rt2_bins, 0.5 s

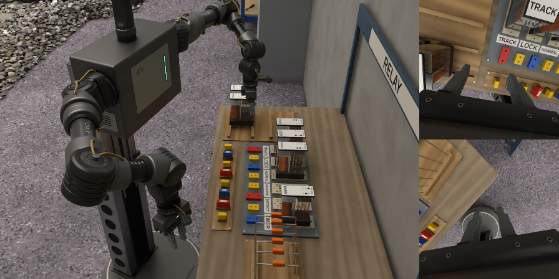R 407 -336 267, 15 -3 -99, -20 -98 0, 30. L 288 526 207, 9 3 -100, 38 -93 0, 71. Base. Camera 896 -1016 1255, -38 71 -60, 89 46 -3

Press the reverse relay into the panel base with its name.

0 128 128 128 128 128 128 186 66 200 126 128 128 128 91 128 128 128
